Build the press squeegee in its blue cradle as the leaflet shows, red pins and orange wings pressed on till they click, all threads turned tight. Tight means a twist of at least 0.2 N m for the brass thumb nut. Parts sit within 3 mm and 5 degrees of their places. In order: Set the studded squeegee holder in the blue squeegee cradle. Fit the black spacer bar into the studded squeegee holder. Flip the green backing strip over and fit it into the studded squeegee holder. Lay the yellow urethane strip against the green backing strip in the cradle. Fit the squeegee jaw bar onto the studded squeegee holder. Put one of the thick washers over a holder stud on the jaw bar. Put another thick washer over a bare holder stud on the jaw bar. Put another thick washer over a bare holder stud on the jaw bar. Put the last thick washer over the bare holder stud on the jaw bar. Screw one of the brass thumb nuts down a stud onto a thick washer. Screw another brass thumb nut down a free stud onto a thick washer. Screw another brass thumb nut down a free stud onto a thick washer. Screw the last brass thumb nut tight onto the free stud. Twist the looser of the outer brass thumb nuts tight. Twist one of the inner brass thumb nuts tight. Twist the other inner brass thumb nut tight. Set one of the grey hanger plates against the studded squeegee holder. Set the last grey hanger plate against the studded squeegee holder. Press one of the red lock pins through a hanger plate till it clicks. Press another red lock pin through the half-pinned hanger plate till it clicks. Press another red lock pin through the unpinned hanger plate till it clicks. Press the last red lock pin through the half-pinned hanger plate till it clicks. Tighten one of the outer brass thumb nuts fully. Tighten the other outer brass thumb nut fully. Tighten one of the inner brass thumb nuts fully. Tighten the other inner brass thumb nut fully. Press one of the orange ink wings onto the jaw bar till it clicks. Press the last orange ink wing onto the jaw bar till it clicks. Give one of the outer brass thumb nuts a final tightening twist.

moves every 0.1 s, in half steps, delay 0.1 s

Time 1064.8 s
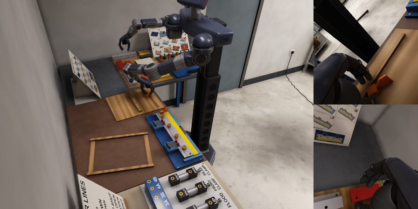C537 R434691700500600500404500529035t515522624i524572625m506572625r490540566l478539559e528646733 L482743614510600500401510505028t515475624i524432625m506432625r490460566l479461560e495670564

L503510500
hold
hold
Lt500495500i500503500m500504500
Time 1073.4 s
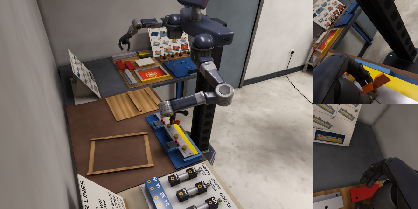C537 R434691700500600500404500529035t515522624i524572625m506572625r490540566l478539559e528646733 L522726513502599510476511403013t515468624i523440626m506440625r490458556l478458551e586663490

L552500389499458499500e537492513
L552502389499458499500e524494509
L550506391500458500500e514496505
L549510395500460500500e501500501
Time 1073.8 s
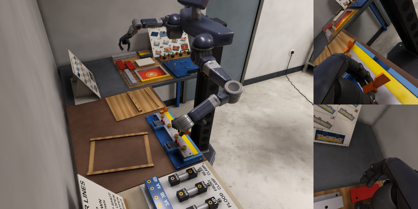C537 R434691700500600500404500529035t515522624i524572625m506572625r490540566l478539559e528646733 L535727486499599511513511401013t515468624i523440626m506440625r490458556l478458551e596661493

L544518410499464499500e493504499
L535526428499470499500e483504492
L520532458499484499500e481514496
L508534483497494500500e486518500
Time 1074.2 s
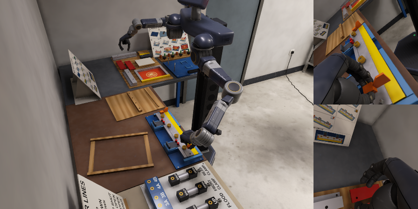C537 R434691700500600500404500529035t515522624i524572625m506572625r490540566l478539559e528646733 L544731465496599511540512409013t515468624i523440626m506440625r490458556l478458551e594662493

L501522499e494508500
hold
hold
hold
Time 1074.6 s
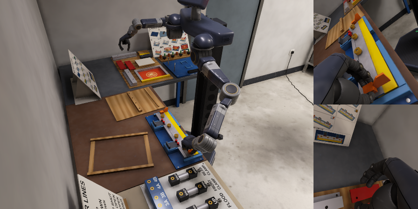C537 R434691700500600500404500529035t515522624i524572625m506572625r490540566l478539559e528646733 L545736463496599510542511410013t515468624i523440626m506440625r490458556l478458551e592664493

hold
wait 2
L500498503
hold
hold
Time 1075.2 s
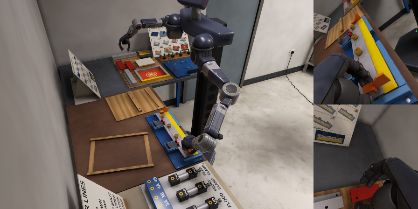C537 R434691700500600500404500529035t515522624i524572625m506572625r490540566l478539559e528646733 L545735463496599510542510410013t515468624i523440626m506440625r490458556l478458551e592664493

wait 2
L504498501500502500500
L504500501
L503506500500502500500
L501510501
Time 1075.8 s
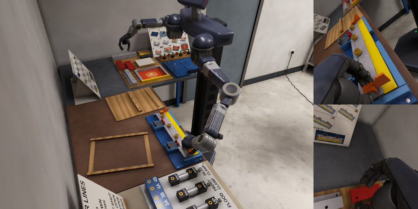C537 R434691700500600500404500529035t515522624i524572625m506572625r490540566l478539559e528646733 L545735463496599510541510409013t515468624i523440626m506440625r490458556l478458551e592664493

L501510501
L503510500
L503508500
L501502501
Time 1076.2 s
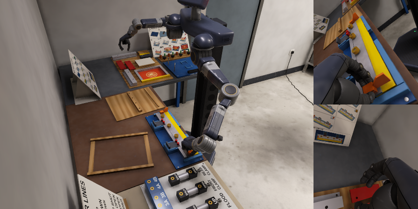C537 R434691700500600500404500529035t515522624i524572625m506572625r490540566l478539559e528646733 L545738463496599510541511409013t515468624i523440626m506440625r490458556l478458551e591665492

hold
hold
Lt501486496i499508497m500506497
Lt500495499i500503499m500502499
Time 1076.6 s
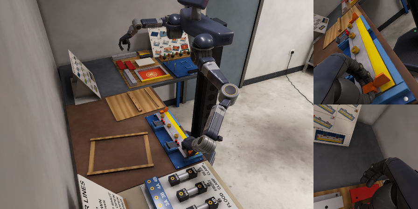C537 R434691700500600500404500529035t515522624i524572625m506572625r490540566l478539559e528646733 L545738463496599510541510409013t515468624i523440626m506440625r490458556l478458551e591665493

Lt500501500i500499500m500499500
Lt500502500i500498500m500498500
Lt500503500i499496500m500497500
Lt500504500i499496500m500496500
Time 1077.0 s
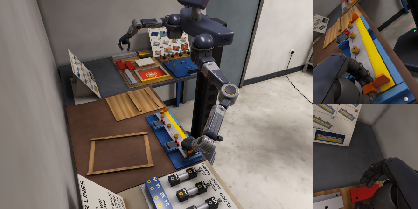C537 R434691700500600500404500529035t515522624i524572625m506572625r490540566l478539559e528646733 L545738463496599510541510409017t515470625i524439626m506438626r490458556l478458551e591665493

Li500496500
Lt500501500i500497500r500502503l500501501
hold
Ll500501501
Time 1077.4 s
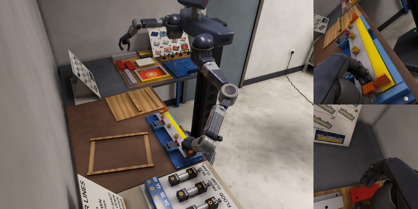C537 R434691700500600500404500529035t515522624i524572625m506572625r490540566l478539559e528646733 L545738463496599510541510409024t514473625i523434626m506434626r490459558l478459551e591665493

Lr500500502l500500501
Ll501500502
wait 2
L501486501l500500501
L501472501
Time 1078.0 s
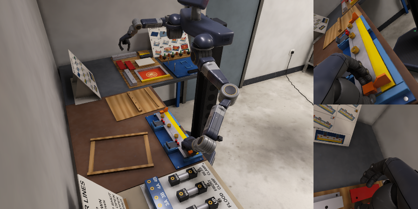C537 R434691700500600500404500529035t515522624i524572625m506572625r490540566l478539559e528646733 L545738463496599510541511409024t515473625i523434626m506434626r490459560l479459554e591665493

L503464503r500500502l500500502
L504464501
L503468500i501501500r500500502
L501472501r500500502l500500502
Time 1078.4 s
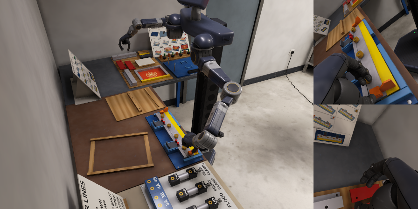C537 R434691700500600500404500529035t515522624i524572625m506572625r490540566l478539559e528646733 L545731463496599510541510409024t515473625i523434626m506434626r490459562l478460555e594663493

L501484501r500500502
Lr500500502
Lr500500502l500500501
Lr500500502l500500501
Lt501499500i500499500
Lt515493500i501488501m500495501r500500502
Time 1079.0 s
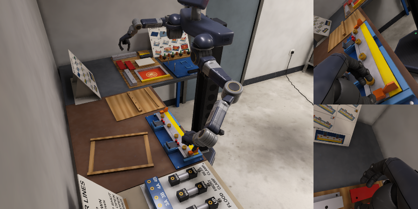C537 R434691700500600500404500529035t515522624i524572625m506572625r490540566l478539559e528646733 L545728463496599510541510409024t515473625i524434626m506434626r490460565l478460558e595661493

Lt539476492i502464498m500472505r500503515l501502506
Lt549458476i502439484m500439496r497477547l497493532
L501498501t536445461i501441475m498428481r493425548l487456545
Lt504443455i500459474m498442472r492395513l480422523
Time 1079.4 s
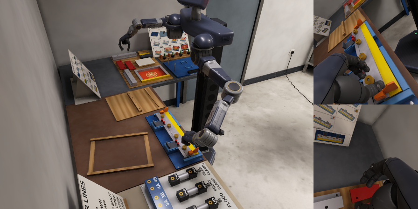C537 R434691700500600500404500529035t515522624i524572625m506572625r490540566l478539559e528646733 L545728463496599510541510409036t552452618i526399624m507405631r490461586l480461568e595661493

Lt491462469r495418485l483427496
Lt493485487i500496496m499494494r500472486l493464487
Lt500502502i497508508m499510508r501498498l499491493
Lt498516512i491538526m499545522r501525515l500505504
